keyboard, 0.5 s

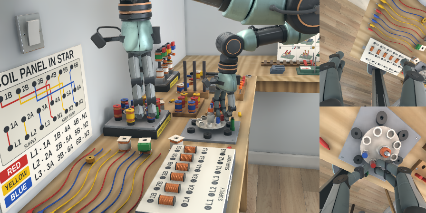R 191 424 1120, -6 100 4, -32 -5 95, 15, tips 0 -17 145, 12 16 147, -12 14 146. L -46 207 663, 0 100 0, -13 0 99, 126, tips 0 75 145, 12 -74 147, -12 -74 147. Base. Camera 1288, -2 32 95, 100 5 0

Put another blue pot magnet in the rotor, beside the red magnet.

R> d1 r19 w11 q1 middle 0 1 0
